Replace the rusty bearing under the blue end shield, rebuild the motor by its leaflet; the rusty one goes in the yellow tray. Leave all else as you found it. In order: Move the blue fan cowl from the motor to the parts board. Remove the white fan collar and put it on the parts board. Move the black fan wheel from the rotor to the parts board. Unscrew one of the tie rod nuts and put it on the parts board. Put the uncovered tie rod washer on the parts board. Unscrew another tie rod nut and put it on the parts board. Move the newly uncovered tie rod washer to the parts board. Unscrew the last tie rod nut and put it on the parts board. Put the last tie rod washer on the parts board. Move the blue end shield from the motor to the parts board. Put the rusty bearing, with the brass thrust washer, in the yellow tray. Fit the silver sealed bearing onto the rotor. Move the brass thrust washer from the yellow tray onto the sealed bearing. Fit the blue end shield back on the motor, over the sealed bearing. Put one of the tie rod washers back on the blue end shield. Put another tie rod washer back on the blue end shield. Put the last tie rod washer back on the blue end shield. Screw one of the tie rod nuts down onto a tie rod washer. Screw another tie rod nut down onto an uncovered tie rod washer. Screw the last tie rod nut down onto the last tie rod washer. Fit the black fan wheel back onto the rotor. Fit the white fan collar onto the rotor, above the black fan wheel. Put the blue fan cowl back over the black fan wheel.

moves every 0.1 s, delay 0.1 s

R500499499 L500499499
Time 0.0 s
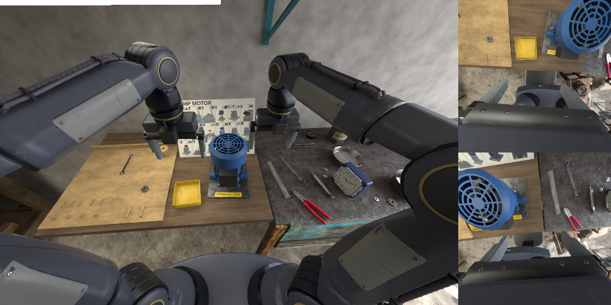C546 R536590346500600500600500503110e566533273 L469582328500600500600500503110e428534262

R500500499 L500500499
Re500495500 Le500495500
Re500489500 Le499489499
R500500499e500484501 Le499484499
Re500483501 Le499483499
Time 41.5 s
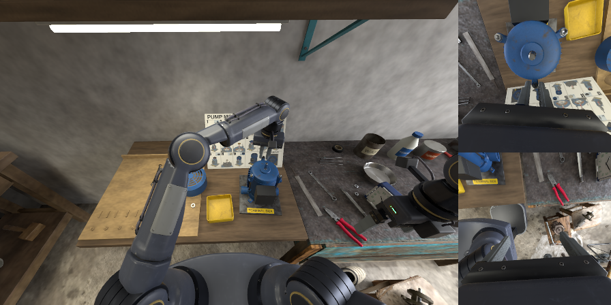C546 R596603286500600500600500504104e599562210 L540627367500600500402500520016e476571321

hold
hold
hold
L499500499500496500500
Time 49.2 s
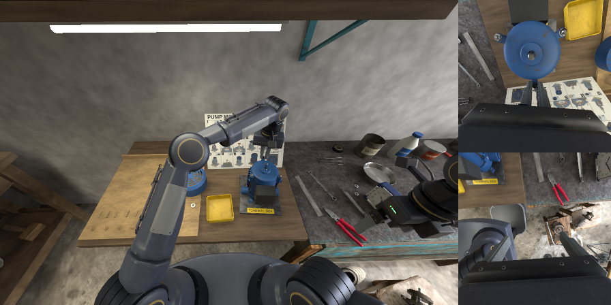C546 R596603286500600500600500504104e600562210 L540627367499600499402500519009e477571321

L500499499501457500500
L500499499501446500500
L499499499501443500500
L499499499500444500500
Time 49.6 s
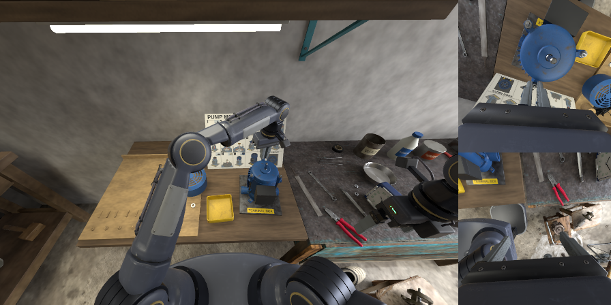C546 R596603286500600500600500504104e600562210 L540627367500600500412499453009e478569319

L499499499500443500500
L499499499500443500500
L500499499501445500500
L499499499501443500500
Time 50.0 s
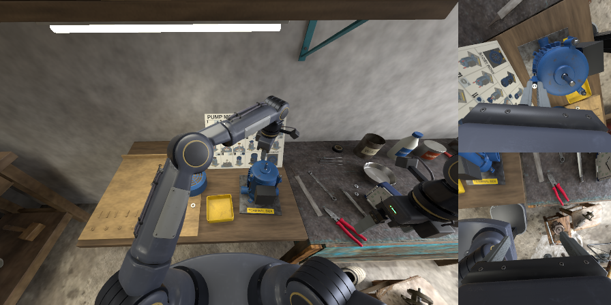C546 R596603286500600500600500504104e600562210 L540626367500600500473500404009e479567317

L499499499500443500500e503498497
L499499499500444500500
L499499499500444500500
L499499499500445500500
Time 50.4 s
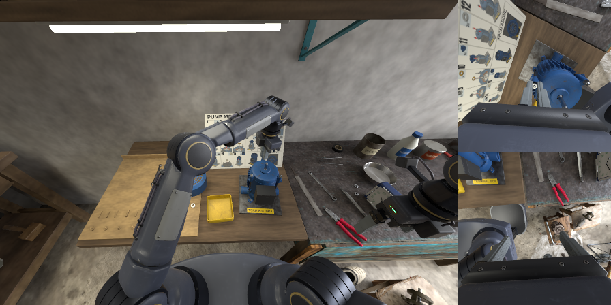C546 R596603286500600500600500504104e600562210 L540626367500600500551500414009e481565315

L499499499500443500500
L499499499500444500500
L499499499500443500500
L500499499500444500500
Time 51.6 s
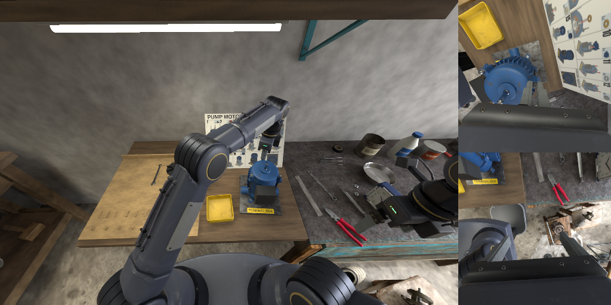C546 R596603286500600500600500504104e600562210 L540626367499600500518501598009e488562308

L500499499501448500500
L500499499500466500500
hold
L500499499500498499500
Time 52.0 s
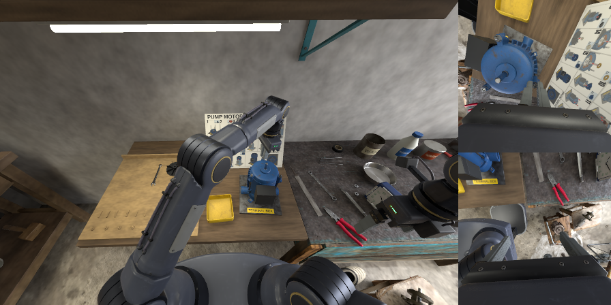C546 R596603286500600500600500504104e600562210 L539626367499600499468500595009e490562307

hold
hold
L500499499500501500510
L500499499500501500507
hold
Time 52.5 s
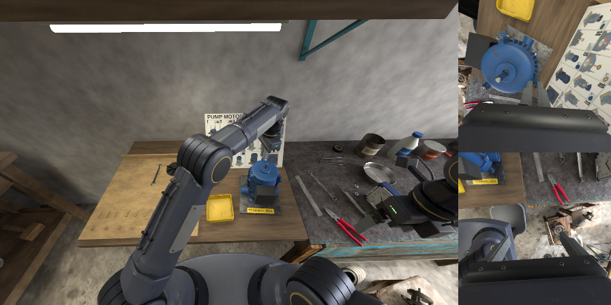C546 R596603286500600500600500504104e600562210 L540626367499600500468500595009e490562307

hold
hold
hold
L498500499501504499500
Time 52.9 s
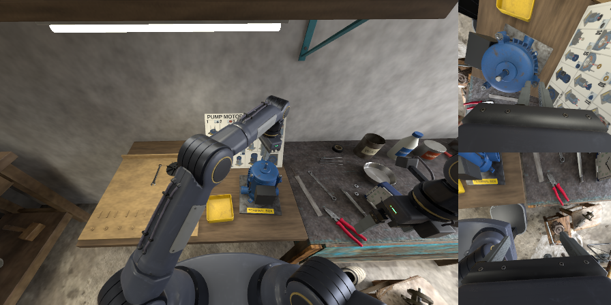C546 R596603286500600500600500504104e600562210 L540626367500600500468500595016e490562307

L498499499501523499500
L498499498500543500500
L499499499500553500500
L499500499500556500500
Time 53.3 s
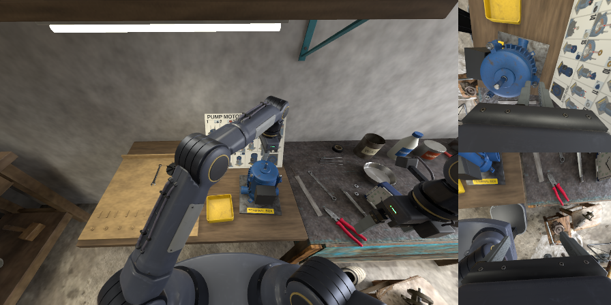C546 R596603286500600500600500504104e600562210 L540626367500600500508500600016e488562308

L499499499500556500500
L499499499500557500500
L499499499500556500500
L499499499500556500500
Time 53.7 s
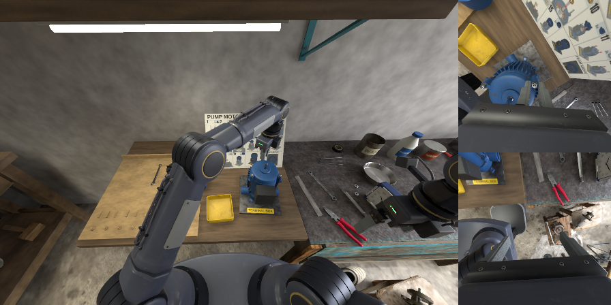C546 R596603286500600500600500504104e600562210 L540626367500600500577500563016e485563310

L499499498500557500500
L498499499500557500500
L499499499500556500500
L499499499500555500500
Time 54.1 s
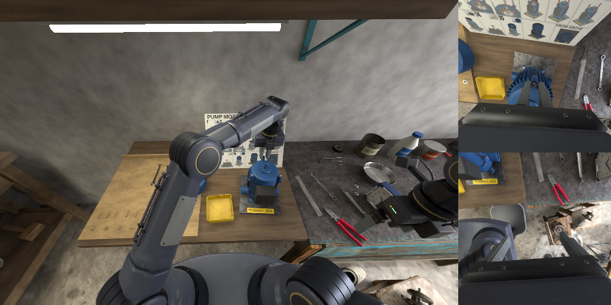C546 R596603286500600500600500504104e600562210 L539626367500600500599500488016e483564312

L499500499500556500500
L499499499500556500500
L499499499500556500500e494506508
L499499499500556500500
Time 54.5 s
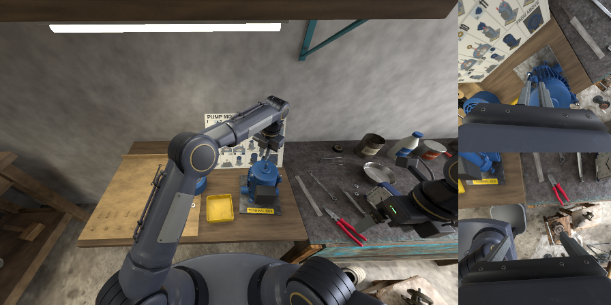C546 R596603286500600500600500504104e600562210 L540626367500600500568500426016e482565314

L499500499500557500500
L499500499500556500500
L499499499500556500500
L499499499500556500500
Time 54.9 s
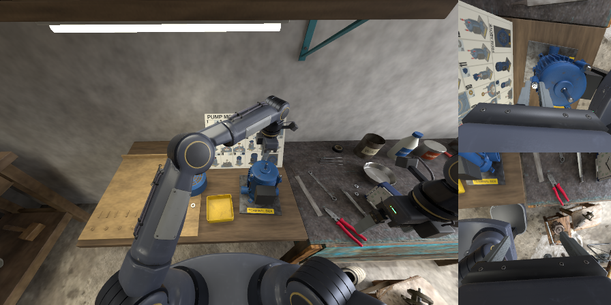C546 R596603286500600500600500504104e600562210 L540626367500600500493500400016e479567317

L499499498500555500500
L499499498500557499500
L499499499500557499500
L499499499500557500500
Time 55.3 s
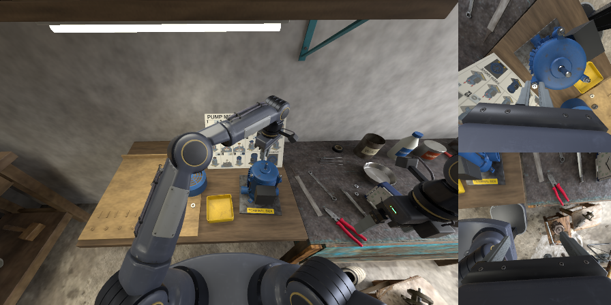C546 R596603286500600500600500504104e600562210 L540626367500600500417500444016e477569319

L499499499500556500500
L499499499500552500500
L498500499500533500500
hold
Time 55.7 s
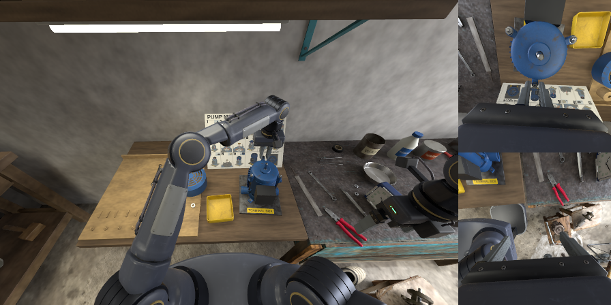C546 R596603286500600500600500504104e600562210 L540626367500600500401500516016e477570320

L499499499500502499500
L499499499500500499484
L499499499
hold
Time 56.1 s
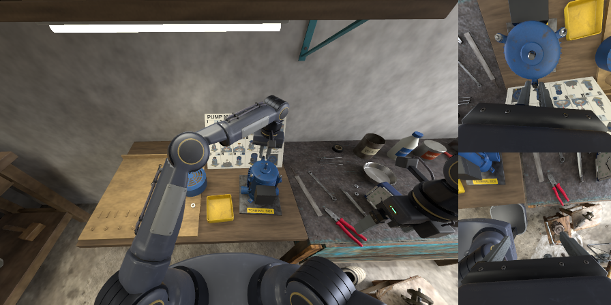C546 R596603286500600500600500504104e600562210 L540626367500600500402500520016e476570320

hold
hold
hold
L499499499500496500500
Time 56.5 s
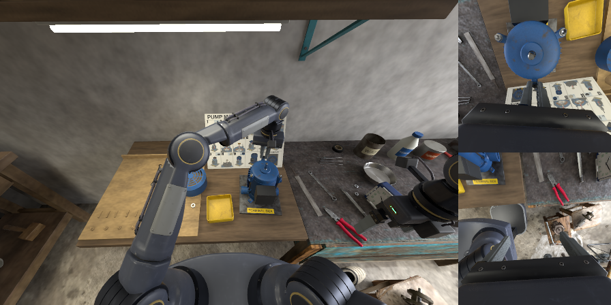C546 R596603286500600500600500504104e600562210 L540626367500600500402500520009e476570320

L499499499500478500500e501501500
L500499499500457500500
L500499499500446500500
L500499499501444500500
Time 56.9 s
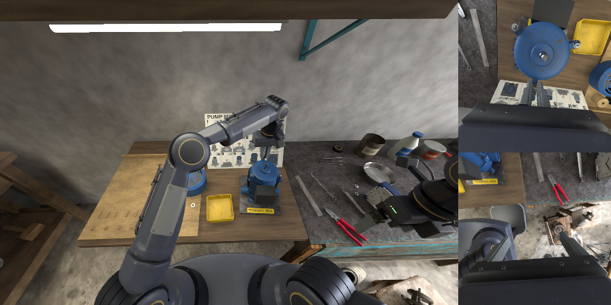C546 R596602286500600500600500504104e600562210 L540626367500600499404500471009e477570320

L500499499501444500500
L499499499500443500500
L499499499500444500500
L499499499500443500500
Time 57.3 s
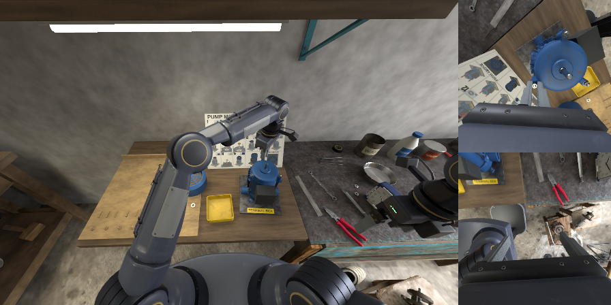C546 R596602286500600500600500504104e600562210 L540626367500600500454500411009e479567317

L500499499500443500500e504498497
L500499499500444500500
L500499499500444500500
L500499499500445500500
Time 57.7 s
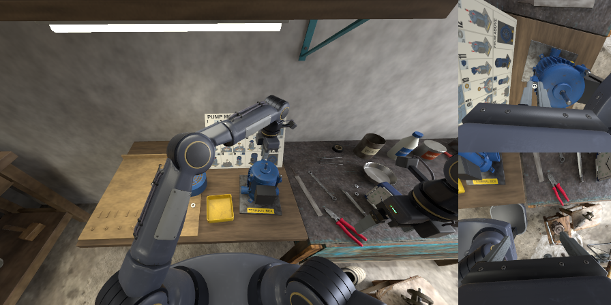C546 R596602286500600500600500504104e600562210 L540626367500600500533500406009e480566316

L499499499500443500500
L499499499500443500500
L499499499500445500500
L500499499500443500500
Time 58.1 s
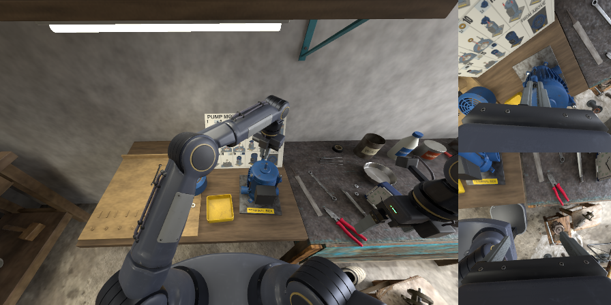C546 R596602286500600500600500504104e600562210 L540626367500600500586500450009e482565314

L500499499500444500500
L500499499501445500500
L500499499501444500500
L500499499500443500500
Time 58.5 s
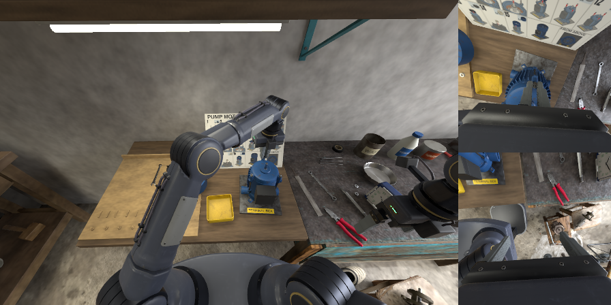C546 R596602286500600500600500504104e600562210 L540626367500600500593500537009e485563311

L500499499500444500500
L500499499501444500500
L500499499501444500500e503497496
L500499499501443500500
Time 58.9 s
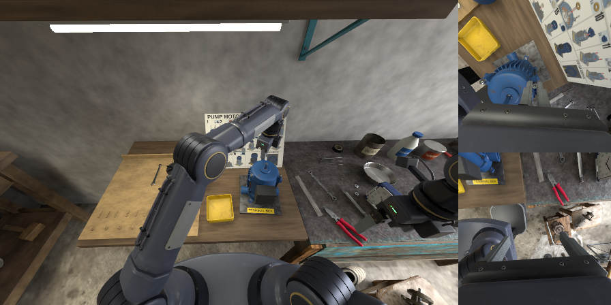C546 R596603286500600500600500504104e600562210 L540626367499600500538500592009e488562309

L500499499500443499500
L500499499500448499500
L500499499500467500500
L500499499500486500500
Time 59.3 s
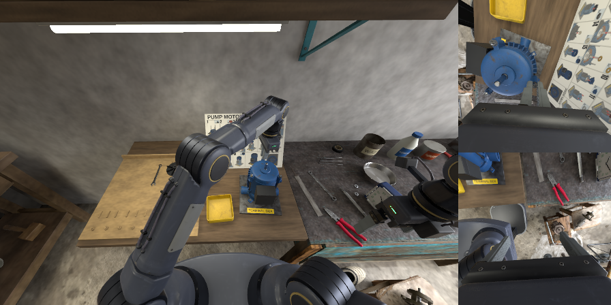C546 R596603286500600500600500504104e600562210 L540626367500600500470500595009e490562307

hold
hold
L500499499501501500510
L500499499501501500507
hold
